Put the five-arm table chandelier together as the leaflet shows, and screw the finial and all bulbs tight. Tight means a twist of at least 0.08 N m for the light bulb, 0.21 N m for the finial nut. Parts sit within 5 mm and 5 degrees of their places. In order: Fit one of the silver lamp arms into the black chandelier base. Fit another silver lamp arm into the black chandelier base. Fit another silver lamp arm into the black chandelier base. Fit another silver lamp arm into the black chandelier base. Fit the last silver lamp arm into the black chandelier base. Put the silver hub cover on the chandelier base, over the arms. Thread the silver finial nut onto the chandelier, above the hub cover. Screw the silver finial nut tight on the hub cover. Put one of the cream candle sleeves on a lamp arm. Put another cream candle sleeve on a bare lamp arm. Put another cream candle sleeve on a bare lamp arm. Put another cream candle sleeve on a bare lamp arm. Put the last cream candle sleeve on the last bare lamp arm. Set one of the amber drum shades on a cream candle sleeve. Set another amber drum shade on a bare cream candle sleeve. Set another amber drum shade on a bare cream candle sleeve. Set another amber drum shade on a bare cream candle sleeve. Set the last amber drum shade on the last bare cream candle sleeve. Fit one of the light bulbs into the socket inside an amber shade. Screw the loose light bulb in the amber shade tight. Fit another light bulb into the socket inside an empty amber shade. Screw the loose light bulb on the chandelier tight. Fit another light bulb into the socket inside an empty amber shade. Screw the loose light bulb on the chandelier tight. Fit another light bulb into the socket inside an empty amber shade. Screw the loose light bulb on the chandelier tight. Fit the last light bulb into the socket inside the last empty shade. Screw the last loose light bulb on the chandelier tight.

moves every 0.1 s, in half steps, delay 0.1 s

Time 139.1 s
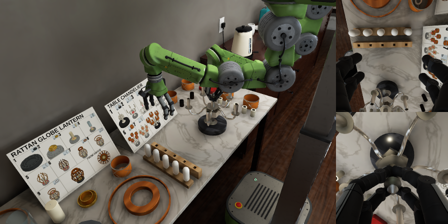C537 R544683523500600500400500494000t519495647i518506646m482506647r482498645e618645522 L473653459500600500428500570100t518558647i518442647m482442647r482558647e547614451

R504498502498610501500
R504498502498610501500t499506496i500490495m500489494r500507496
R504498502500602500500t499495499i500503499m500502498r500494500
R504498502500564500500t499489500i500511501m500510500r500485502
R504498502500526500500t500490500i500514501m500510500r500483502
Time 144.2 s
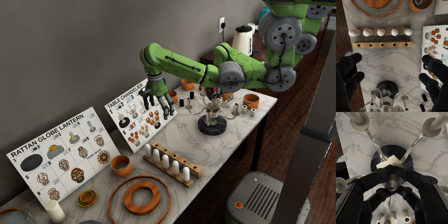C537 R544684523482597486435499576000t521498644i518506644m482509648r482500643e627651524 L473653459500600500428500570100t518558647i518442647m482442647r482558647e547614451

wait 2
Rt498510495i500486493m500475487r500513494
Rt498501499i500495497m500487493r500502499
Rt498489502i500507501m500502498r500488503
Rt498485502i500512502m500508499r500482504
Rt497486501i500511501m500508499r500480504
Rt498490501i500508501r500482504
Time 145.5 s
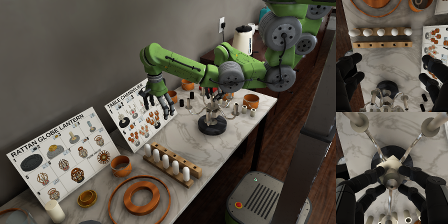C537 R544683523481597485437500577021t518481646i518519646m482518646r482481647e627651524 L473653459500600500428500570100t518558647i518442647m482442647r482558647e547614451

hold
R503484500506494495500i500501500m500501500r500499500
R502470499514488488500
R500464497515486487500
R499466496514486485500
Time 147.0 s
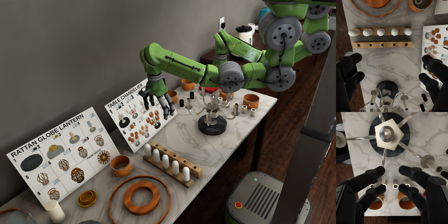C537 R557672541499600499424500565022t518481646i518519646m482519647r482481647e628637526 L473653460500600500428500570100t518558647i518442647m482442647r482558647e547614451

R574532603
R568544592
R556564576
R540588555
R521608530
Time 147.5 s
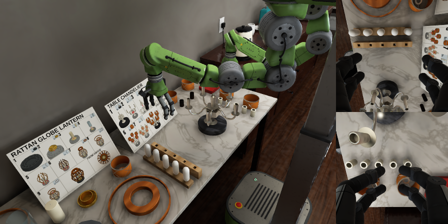C537 R574683566499600499424500565022t518481646i518519646m482519647r482481647e637643528 L473652459500600500428500570100t518558647i518442647m482442647r482558647e547614451

R508614512
R503608503
R500588500
R500566497
R500540497
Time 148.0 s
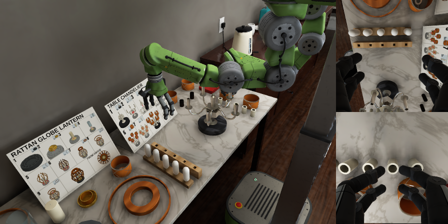C537 R577711570501600499424501565022t518482646i518519646m482519647r482481647e640651526 L473653460500600500428500570100t518558647i518442647m482442647r482558647e547614451

R500516500
hold
hold
hold
R503518500
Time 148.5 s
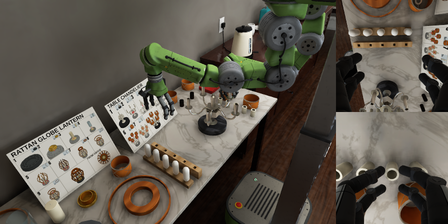C537 R577716570500600500424500565022t518482646i518519646m482519647r482481647e641652526 L473653459500600500428500570100t518558647i518442647m482442647r482558647e547614451

R503536500
R503542500
R501536502
R503522500
hold
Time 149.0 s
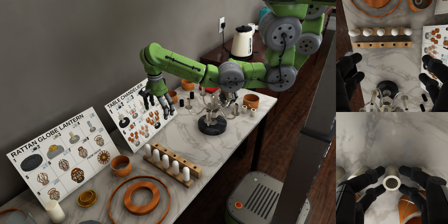C537 R577725570500600500424500565022t518482646i518519646m482519647r482481647e640652527 L473653460500600500428500570100t518558647i518442647m482442647r482558647e547614451

hold
Rt500502500i500498500m500497500r500503500
Rt500505500i500496500m500495500r500505500
Ri500496500r500505500
Rt500505500i500495500m500495500r500506500
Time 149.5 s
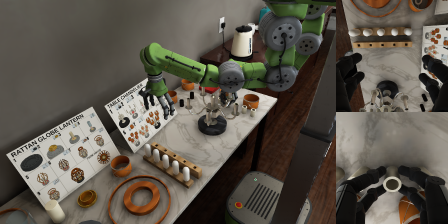C537 R577725570500600500424500565016t518485646i518517646m482516647r482484647e640653526 L473652459500600500428500570100t518558647i518442647m482442647r482558647e547614451

Rt500505500i500495500m500495500r500506500
Rt500505500i500495500m500495500r500506500
Rt500505500i500495500m500495500r500506500
Rt500499500i500495500m500500499r500506500
Ri500495500m500501500
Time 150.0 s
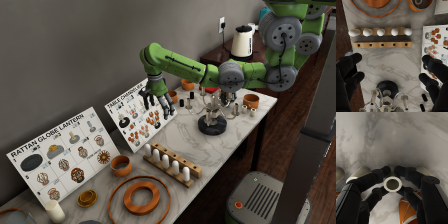C537 R577725570500600500424500565004t518491647i518511647m482511647r482491648e640653526 L473652459500600500428500570100t518558647i518442647m482442647r482558647e547614451

Ri500494500r500504499
Rt500503499i500496498m500496499r500506497
Rt500508497i500490495m500489496r500512494
Rt500512495i500485492m500484493r500517491
Rt500511495i500483492m500484492r500518491
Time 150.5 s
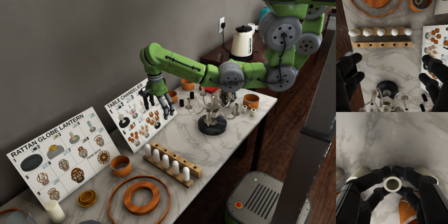C537 R577725570500600500424500565000t519492646i518508646m482509646r482495647e640653526 L473653459500600500428500570100t518558647i518442647m482442647r482558647e547614451

hold
Rm500486493
Rt499507497
hold
hold
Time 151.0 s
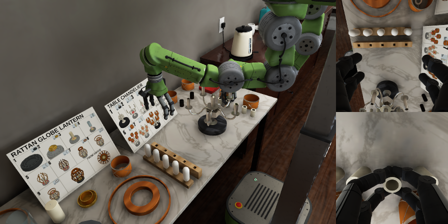C537 R577725570500600500424500565000t519496645i518505645m482506645r482496646e640653526 L473652459500600500428500570100t518558647i518442647m482442647r482558647e547614451

R502480499
R500458500
R495432494
R487414488500498500500
R470400478499494498500
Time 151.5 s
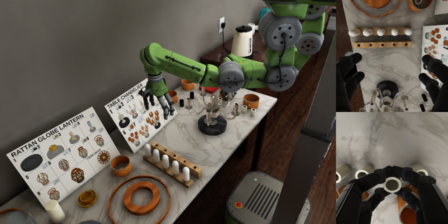C537 R576714570499600500424499565000t519496645i518505645m482506645r482496646e641652526 L473652460500600500428500570100t518558647i518442647m482442647r482558647e547614451

R454396469499492498500
R438402456499490498500
R425414448499490498500
R416424444499488498500
R410434438499486498500
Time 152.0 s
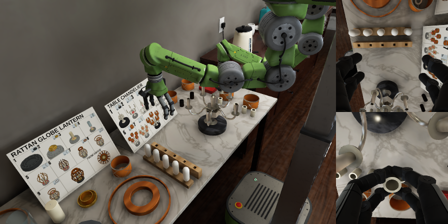C537 R561689559500600501419500559000t519496645i518505645m482506645r482496646e631647529 L473652460500600500428500570100t518558647i518442647m482442647r482558647e547614451

R408442435499486498500
R407448433499486498500
R405454434498486501500
R404456433498486501500
R405456434498486501500
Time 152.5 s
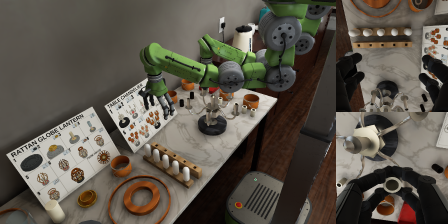C537 R535676542502600500412501548000t519496645i518505645m482506645r482496646e609637529 L473653459500600500428500570100t518558647i518442647m482442647r482558647e547614451

R408456435498486501500
R419462441498486501500
R432472450500488503500
R451490466500492503500
R472506480
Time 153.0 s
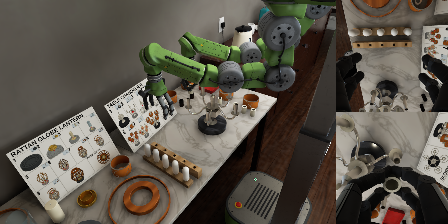C537 R512667526503600501407502537000t519496645i518505645m482506645r482496646e587624523 L473653459500600500428500570100t518558647i518442647m482442647r482558647e547614451

R489510491498498504500
hold
hold
hold
hold
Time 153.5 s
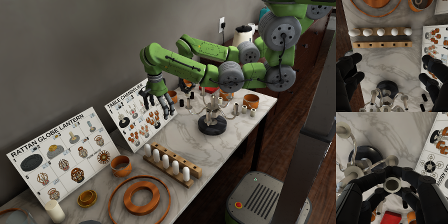C537 R510668524501600500407501536000t519496645i518505645m482506645r482496646e584622522 L473652460500600500428500570100t518558647i518442647m482442647r482558647e547614451

hold
R503506500499500498500
R504512502
R504518502
R504522502
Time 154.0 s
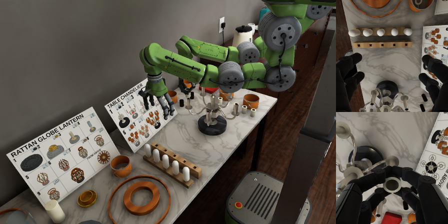C537 R510670524502600499407502536000t519496645i518505645m482506645r482496646e584622523 L473653459500600500428500570100t518558647i518442647m482442647r482558647e547614451

R504526499
R504524499
R503514500
hold
hold
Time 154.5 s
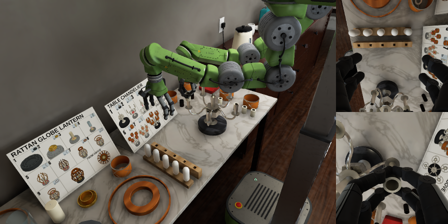C537 R510676524502600499407502536000t519496645i518505645m482506645r482496646e585624522 L473653459500600500428500570100t518558647i518442647m482442647r482558647e547614451

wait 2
R506512500
R506528500
R506538500
R503538500
R503538500
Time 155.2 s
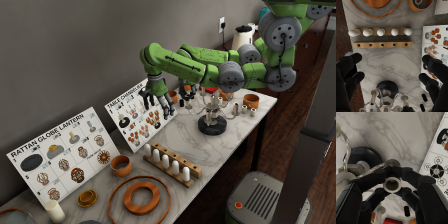C537 R510681524502600499407502536000t519496645i518505645m482506645r482496646e586626522 L473653459500600500428500570100t518558647i518442647m482442647r482558647e547614451

R503532500r500516492
R506520500t499502499i500492496m500493497r500509495
Rt499494501i500503499m500503500r500497499
Rt499488502i500511501m500510502r500488501
Rt499488502i500512501m500511502r500487501
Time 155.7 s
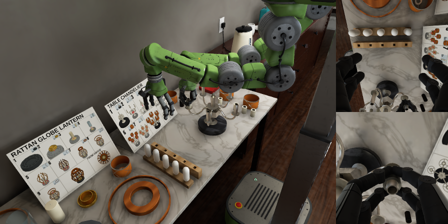C537 R510688524502600499407502536000t519494645i518506645m482507645r482495646e586627522 L473653459500600500428500570100t518558647i518442647m482442647r482558647e547614451

R503498500t500491501i500511501m500512502r500487501
Rt500497500i500506501r500494500
Ri500501500m500502500r500499500
Rt500501500m500499500
Ri500498500m500498500
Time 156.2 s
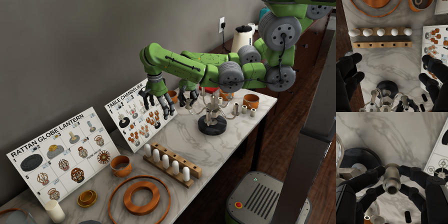C537 R510688524502600499407502536020t518482647i518518646m482519647r482482647e586627522 L473653459500600500428500570100t518558647i518442647m482442647r482558647e547614451

Rr500501500
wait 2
R503478500t500498500i500502500m500502500r500498500
R503458500
R506442500
R512436505
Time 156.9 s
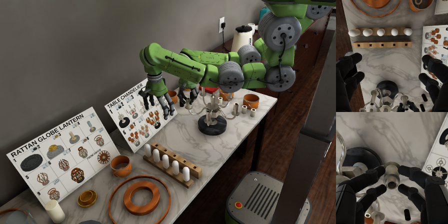C537 R510684524502600499407502536021t518481647i518518647m482519647r482482646e586627522 L473653459500600500428500570100t518558647i518442647m482442647r482558647e547614451

R533446513
R557468525
R584492538
R602508549
R610518558
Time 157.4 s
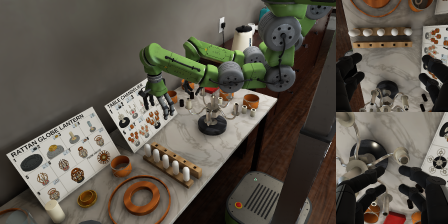C537 R521674529501600499407501536022t518481647i518519647m482519647r482481647e595631525 L473653459500600500428500570100t518558647i518442647m482442647r482558647e547614451

R611522565502500499500
R606524575
R597524583
R583524595
R571528602502500499500
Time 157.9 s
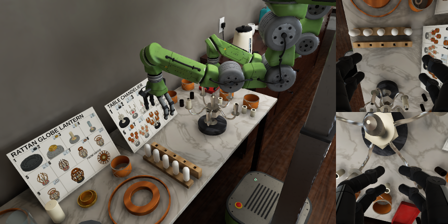C537 R548679548500600500407500535022t518481647i518519647m482519647r482481647e619641529 L473652459500600500428500570100t518558647i518442647m482442647r482558647e547614451

R560542604
R554558601
R546578585
R536598565
R524602543
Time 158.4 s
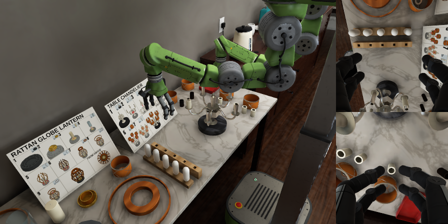C537 R563692573501600499406501535022t518481647i518519647m482519647r482481647e627646534 L473653460500600500428500570100t518558647i518442647m482442647r482558647e547614451

R514594525
R506574510
R504554502
R504528499
hold
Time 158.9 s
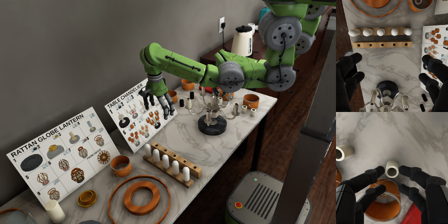C537 R566714580501600500407501535022t518481647i518519647m482519647r482481647e628650535 L473653460500600500428500570100t518558647i518442647m482442647r482558647e547614451

R503498500500500503500
hold
hold
R500520500
R498538501501500502500
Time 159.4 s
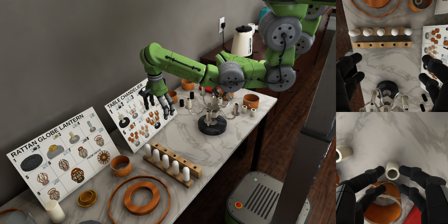C537 R567715580500600500406500535022t518481647i518519647m482519647r482481647e629650535 L473652459500600500428500570100t518558647i518442647m482442647r482558647e547614451

R501544502
R503538500
R503522500
hold
hold
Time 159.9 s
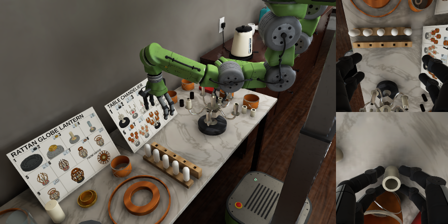C537 R566725580500600500406500535022t518481647i518519647m482519647r482481647e628650535 L473653460500600500428500570100t518558647i518442647m482442647r482558647e547614451

Rt500503500i500497500m500497500r500503500
Rt500505500i500495500m500495500r500505500
Rt500505500m500495500
Rt500505500i500495500m500495500r500505500
Rt500505500i500495500m500495500r500505500
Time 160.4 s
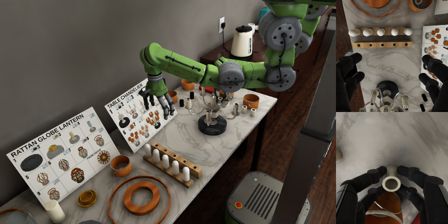C537 R566725580500600500406500535014t518485647i518515647m482515647r482485647e628650535 L473652459500600500428500570100t518558647i518442647m482442647r482558647e547614451

Rt500505500i500495500m500495500r500505500
Rt500505500i500495500m500495500r500505500
Rt500505500i500495500m500494500r500505500
Rt500505500i500500499m500494500r500500499
Rt500503499i500495498m500495498r500505498
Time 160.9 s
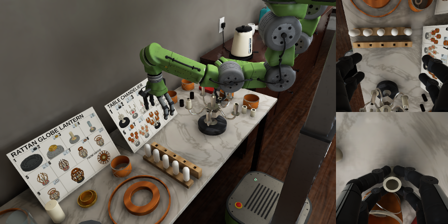C537 R566725580500600500406500535002t519492647i518510647m482510648r482490647e628650535 L473652459500600500428500570100t518558647i518442647m482442647r482558647e547614451

Rt500507496i500489495m500489494r500511495
Rt500510494i500483492m500484491r500517492
Rt499511494i500483492m500484491r500517492
Rm500486493r500515493
hold
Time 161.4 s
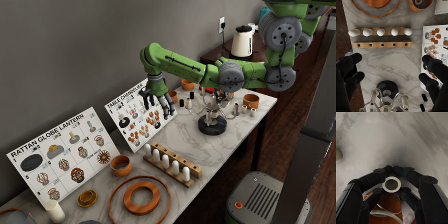C537 R566725580500600500406500535000t520495646i518508646m482505645r482493645e628650535 L473653460500600500428500570100t518558647i518442647m482442647r482558647e547614451

hold
R502482499
R502462499
R497440497
R493424492
R482406486
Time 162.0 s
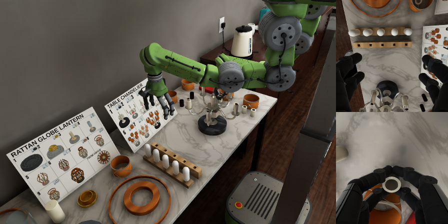C537 R566718580499600500407499535000t519495646i518508646m482505645r482493645e629650535 L473653460500600500428500570100t518558647i518442647m482442647r482558647e547614451

R473396478499500498500
R462394469
R454398463
R445404458
R438410453497500497500
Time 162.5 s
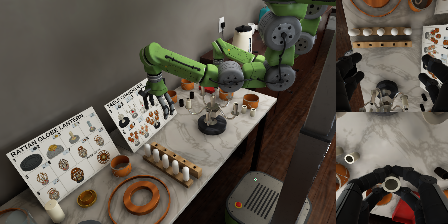C537 R558691573499600501406499535000t519495646i518508646m482505645r482493645e623646535 L473653459500600500428500570100t518558647i518442647m482442647r482558647e547614451

R435416450
R435424450497500500500
R441438454
R450452459
R465478472
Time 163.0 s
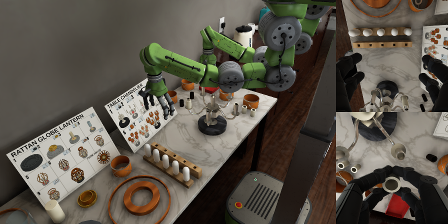C537 R540671561500600499407501535000t519495646i518508646m482505645r482493645e608635536 L473653459500600500428500570100t518558647i518442647m482442647r482558647e547614451

R479498482
R492504491
R500500497498500501500
hold
hold
